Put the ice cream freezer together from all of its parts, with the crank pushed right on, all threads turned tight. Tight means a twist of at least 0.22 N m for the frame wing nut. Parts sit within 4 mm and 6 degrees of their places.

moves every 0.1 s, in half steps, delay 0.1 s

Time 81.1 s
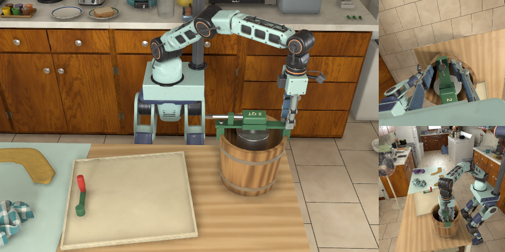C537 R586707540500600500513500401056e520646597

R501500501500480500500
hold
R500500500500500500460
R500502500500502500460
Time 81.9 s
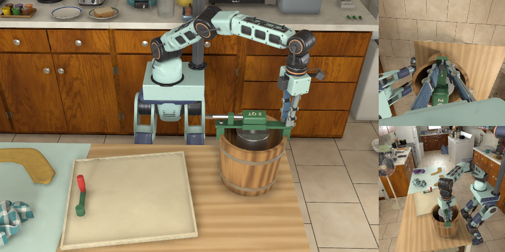C537 R586707539500600500530500405019e520647596

hold
hold
R500500500500508500500
R500500500500544500500
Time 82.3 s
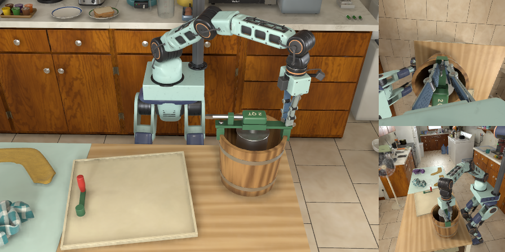C537 R586707539500600500529500404017e520647596

R500500500500584500500
R500500500500602500500
R500500500500606500500
R500500500501606501500
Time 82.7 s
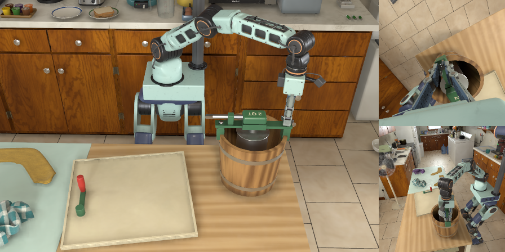C537 R586707539500600500469500405017e521646598

R500500500501608501500
R500500500500604500500
R500500500499604501500
R500500500499606501500
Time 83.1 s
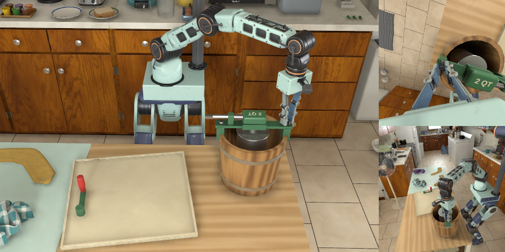C537 R586707539500600500410500457017e523645599

R500500500500606500500
R500500500500608500500
R500500500501606501500
R500500500501606501500
